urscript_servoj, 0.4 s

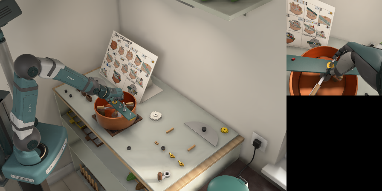R joints -57 10 129 -3 33, 309 437 145, -17 33 -93, 86 52 2, 26, tips 15 18 125, 15 74 125, 6 45 72. Torso joints 624. Base. Camera 836 -791 1270, -22 74 -64, 96 26 -4
servoj([-0.9911, 0.1775, 2.2553, -0.0485, 0.5715])
rq_move(186)
set_thumb([0.015, 0.018, 0.125])
set_index([0.015, 0.074, 0.125])
set_middle([0.006, 0.045, 0.072])
set_torso([0.624])
set_base([0.000, 0.000, 0.0000])

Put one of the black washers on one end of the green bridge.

servoj([-0.9919, 0.1557, 2.2486, -0.0205, 0.5720])
rq_move(190)
set_thumb([0.015, 0.019, 0.125])
set_index([0.015, 0.075, 0.125])
set_middle([0.006, 0.043, 0.074])
set_base([0.000, 0.000, 0.0003])
